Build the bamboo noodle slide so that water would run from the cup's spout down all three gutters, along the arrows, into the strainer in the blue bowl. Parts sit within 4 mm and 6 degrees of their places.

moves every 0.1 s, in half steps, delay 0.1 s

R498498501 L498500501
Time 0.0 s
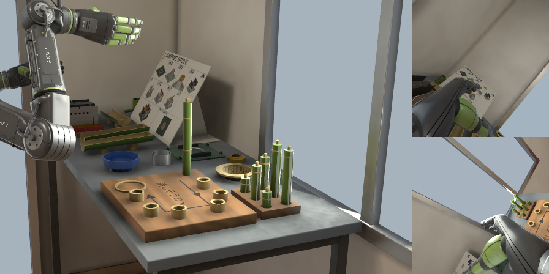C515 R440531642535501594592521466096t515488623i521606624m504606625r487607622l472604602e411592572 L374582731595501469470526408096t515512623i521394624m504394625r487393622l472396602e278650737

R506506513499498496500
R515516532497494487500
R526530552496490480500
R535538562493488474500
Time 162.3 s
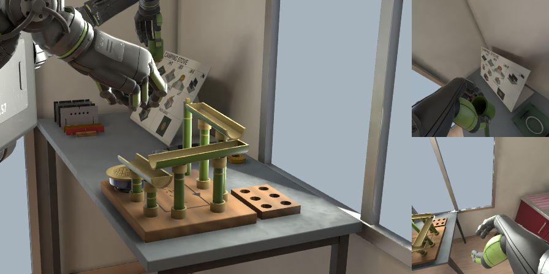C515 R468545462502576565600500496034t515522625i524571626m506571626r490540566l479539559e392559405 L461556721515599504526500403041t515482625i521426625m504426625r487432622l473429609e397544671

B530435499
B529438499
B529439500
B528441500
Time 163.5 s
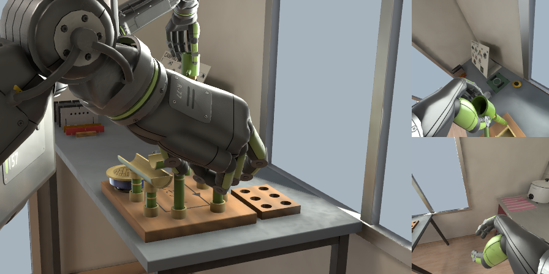C515 R495546387503576565600500495034t515522625i524571626m506571626r490540566l479539559e419559329 L488556645515599504525500403042t515483625i521426626m504425625r487432622l473429609e425544595

B513473500
B511477500
B508481500
B506486500
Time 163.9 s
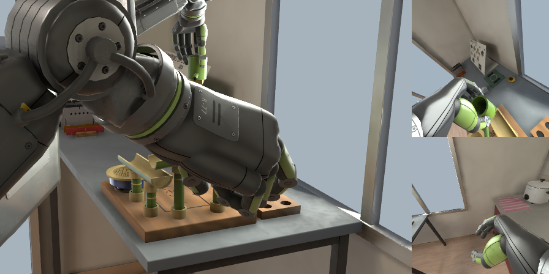C515 R499546374503576565600500496034t515522625i524571626m506571626r490540566l479539559e424559316 L493556633515599504526500403042t515483625i521426626m504425625r487432622l473429609e429544582

B504492500
B502497500
hold
hold
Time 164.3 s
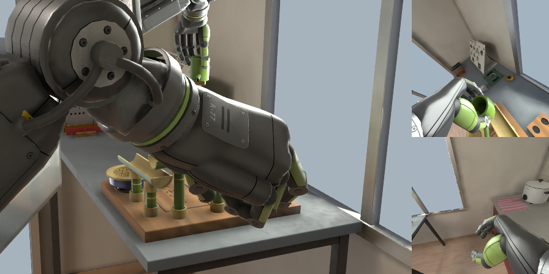C515 R500546371503576565600500496034t515522625i524571626m506571626r490540566l479539559e425559311 L494556630515599504525500403042t515483625i521426626m504425625r487432622l473429609e431544577

hold
hold
hold
L497500503500494500500
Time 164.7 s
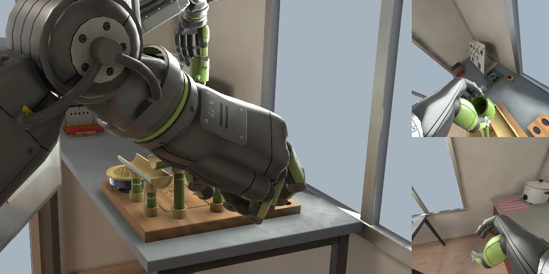C515 R500545372503576565600500496034t515522625i524571626m506571626r490540566l479539559e425559312 L494556631515599504525500403042t515483625i521426626m504425625r487432622l473429609e431544578

L492504512498486501500
L490508522500478503500
L487510527500470503500t499492498m501504499
L486512530498466504500
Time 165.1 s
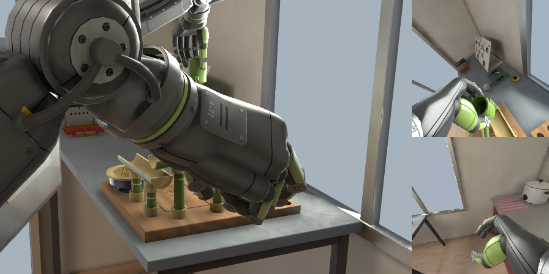C515 R500545372503576565600500496034t515522625i524571626m506571626r490540566l479539559e425559312 L492558634513599505538499407042t515483625i521426626m504425625r487432622l473429609e433544577

L486514533498464504500
L486514533500466503500
L486512530498468501500t500490499
L487510525498474501500t500489499i499505499
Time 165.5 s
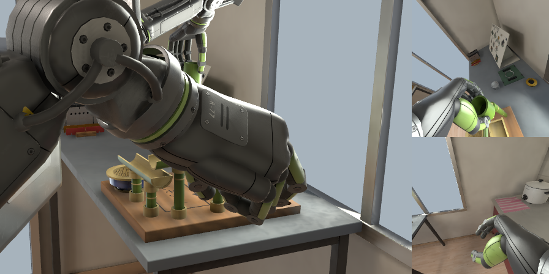C515 R500545372503576565600500495034t515522625i524571626m506571626r490540566l479539559e425559312 L489562642509599506560499420042t514483624i521426626m504425625r487432622l473429609e441542576

L489510518500480503500t501488499i499506499m500505499
L492508512501486502500
L492506509500490500500t501492499i500504499m500504499
L494504505500496500500
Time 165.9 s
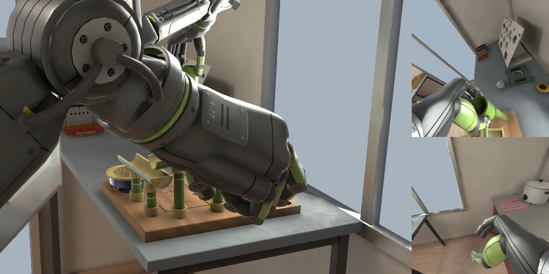C515 R500545372503576565600500496034t515522625i524571626m506571626r490540566l479539559e425559312 L487565646508600506571499430042t514482624i521426626m504425625r487432622l473429609e448540574

L498502501
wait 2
Lt501491499
Lt501489498i500505499m500505499
Lt501488498i500506499
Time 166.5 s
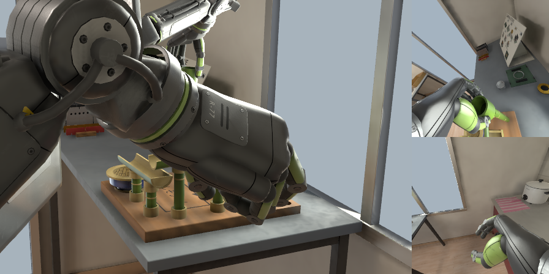C515 R500545372503576565600500496034t515522625i524571626m506571626r490540566l479539559e425559312 L486566647507600506572499430042t515483624i521426625m504425625r487432622l473429609e449540574

hold
hold
Li499506499
hold
L496496498
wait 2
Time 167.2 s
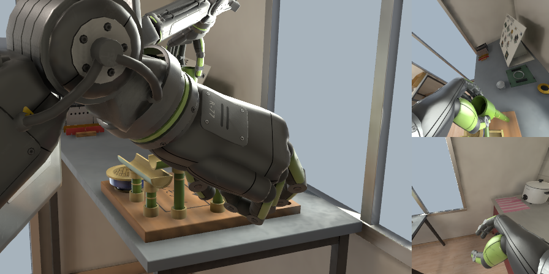C515 R500545372503576565600500496034t515522625i524571626m506571626r490540566l479539559e425559312 L486566647507600506572499430041t515482624i521426625m504425625r487432622l473429609e449540574

hold
L499500498
L496504501502498499500
L494506502502498496500
L494506502502498496500
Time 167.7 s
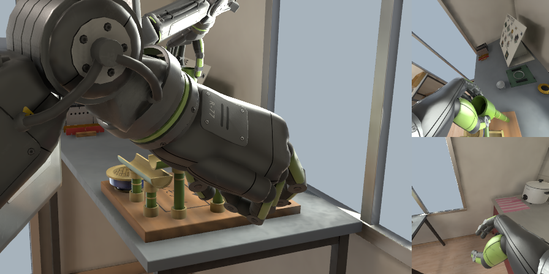C515 R500545372503576565600500496034t515522625i524571626m506571626r490540566l479539559e425559312 L486566647508599506572499431041t515482624i521426625m504425625r487432622l473429609e448540574

L497508500
L499510498
L499510498
L500508497
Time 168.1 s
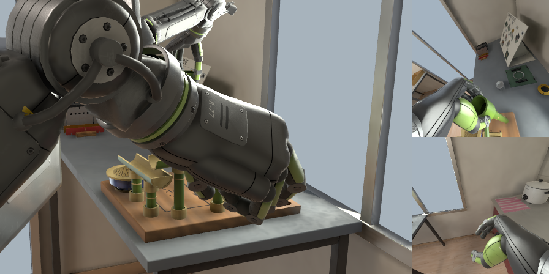C515 R500545372503576565600500496034t515522625i524571626m506571626r490540566l479539559e425559312 L485569648509599507573498431041t515482624i521426625m504425625r487432622l473429609e447541575

L500506497
L499506498
L499506498
L499506498
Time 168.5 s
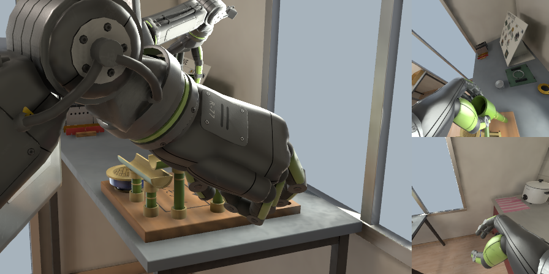C515 R500545372503576565600500496034t515522625i524571626m506571626r490540566l479539559e425559312 L486571648509599507573498431041t515482624i521426625m504425625r487432622l473429609e446542575

L499504498
L497502497
hold
hold
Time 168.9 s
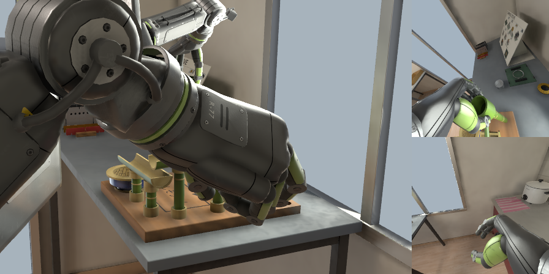C515 R500545372503576565600500496034t515522625i524571626m506571626r490540566l479539559e425559312 L486572648510599507573498431041t515482624i521426625m504425625r487432622l473429609e445542575

hold
Lt500494499i500503499m500503499
Lt500499500i500500501m500500501
Lt500502500i500498500m500498500r500498500l500498500
Lt500504500i500496500m500495500r500495500l500495500
Lt500509500i500490500m500490500r500484500l500485500
